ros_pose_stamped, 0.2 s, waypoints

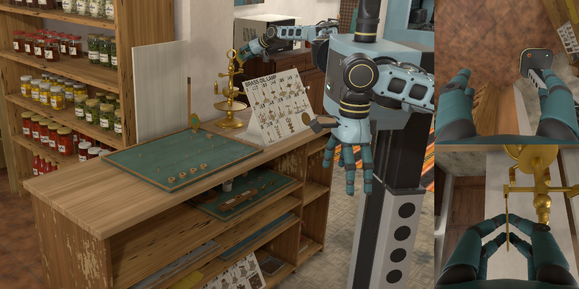R 217 -902 333, 52 -63 -57, 78 63 2, 0, tips 19 -5 130, 19 7 131, -19 7 130, -19 -5 131. L 263 428 336, 0 0 -100, 0 -100 0, 112, tips 19 66 131, 19 -66 131, -19 -66 131, -19 66 131. Base. Camera 665 1255 751, -14 -92 -37, -99 14 1
right_pose: {position: {x: 0.2169, y: -0.9023, z: 0.3331}, orientation: {x: 0.386, y: 0.798, z: -0.193, w: 0.421}}
right_gripper: {position: 0.0000}
right_thumb: {thumb_x: 0.0186, thumb_y: -0.0051, thumb_z: 0.1299}
right_index: {index_x: 0.0186, index_y: 0.0070, index_z: 0.1305}
right_middle: {middle_x: -0.0186, middle_y: 0.0072, middle_z: 0.1303}
right_ring: {ring_x: -0.0186, ring_y: -0.0050, ring_z: 0.1305}
left_pose: {position: {x: 0.2625, y: 0.4276, z: 0.3358}, orientation: {x: -1.000, y: 0.000, z: 0.001, w: 0.000}}
left_gripper: {position: 0.1117}
left_thumb: {thumb_x: 0.0186, thumb_y: 0.0661, thumb_z: 0.1310}
left_index: {index_x: 0.0186, index_y: -0.0661, index_z: 0.1310}
left_middle: {middle_x: -0.0186, middle_y: -0.0661, middle_z: 0.1310}
left_ring: {ring_x: -0.0186, ring_y: 0.0661, ring_z: 0.1310}
base: {forward: 0.0000, left: 0.0000, turn_left: 0.000}

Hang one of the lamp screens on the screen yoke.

right_pose: {position: {x: 0.2160, y: -0.9011, z: 0.3299}, orientation: {x: 0.389, y: 0.796, z: -0.197, w: 0.420}}
right_thumb: {thumb_x: 0.0186, thumb_y: 0.0191, thumb_z: 0.1138}
right_index: {index_x: 0.0186, index_y: -0.0319, index_z: 0.0976}
right_middle: {middle_x: -0.0186, middle_y: -0.0305, middle_z: 0.0992}
right_ring: {ring_x: -0.0186, ring_y: 0.0321, ring_z: 0.0995}
left_pose: {position: {x: 0.2626, y: 0.4277, z: 0.3357}, orientation: {x: -1.000, y: 0.000, z: 0.001, w: 0.000}}
base: {forward: 0.0000, left: 0.0001, turn_left: 0.000}
